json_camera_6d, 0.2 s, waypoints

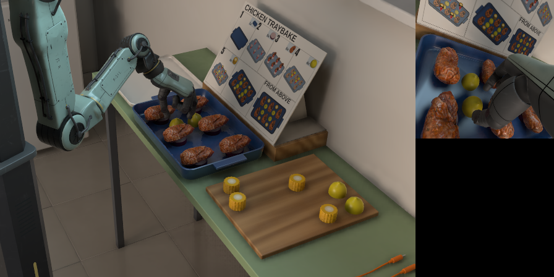R -90 -76 1867, -2 83 56, 100 3 0, 30, tips 19 22 149, 20 90 150, 8 53 79, -13 50 70. Base. Camera 1900, 2 -83 -56
{"arm": {"position": [-0.090, -0.076, 1.867], "rotation": [0.016, -0.561, 0.827, 1.000, 0.029, 0.000], "gripper": 0.030, "thumb": [0.019, 0.022, 0.149], "index": [0.020, 0.090, 0.150], "middle": [0.008, 0.053, 0.079], "ring": [-0.013, 0.050, 0.070]}, "base": [0.000, 0.000, 0.000]}

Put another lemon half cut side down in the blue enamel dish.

{"arm": {"position": [-0.059, -0.082, 1.838], "rotation": [0.017, -0.559, 0.829, 1.000, 0.031, 0.000], "gripper": 0.031, "thumb": [0.019, 0.022, 0.149], "index": [0.020, 0.091, 0.150], "middle": [0.008, 0.053, 0.086], "ring": [-0.013, 0.048, 0.078]}, "base": [0.000, 0.000, -0.001]}
